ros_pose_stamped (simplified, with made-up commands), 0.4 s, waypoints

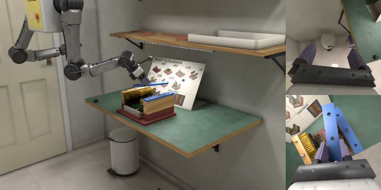R 324 -485 212, 57 -23 -79, -37 -93 0, 35. L 318 288 206, 72 -26 -65, -34 -94 -1, 92. Base. Camera -617 -1698 638, 57 76 -31, 79 -61 -3
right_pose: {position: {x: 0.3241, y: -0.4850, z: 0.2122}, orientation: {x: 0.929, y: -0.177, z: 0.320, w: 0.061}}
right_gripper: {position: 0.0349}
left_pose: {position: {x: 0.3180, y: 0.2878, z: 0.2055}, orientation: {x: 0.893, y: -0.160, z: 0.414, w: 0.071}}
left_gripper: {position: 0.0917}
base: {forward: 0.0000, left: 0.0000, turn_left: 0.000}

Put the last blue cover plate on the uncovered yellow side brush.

right_pose: {position: {x: 0.3302, y: -0.3660, z: 0.1952}, orientation: {x: 0.945, y: -0.033, z: 0.326, w: 0.012}}
right_gripper: {position: 0.0239}
left_pose: {position: {x: 0.3178, y: 0.2876, z: 0.2054}, orientation: {x: 0.893, y: -0.160, z: 0.414, w: 0.072}}
base: {forward: 0.0000, left: -0.0001, turn_left: 0.000}
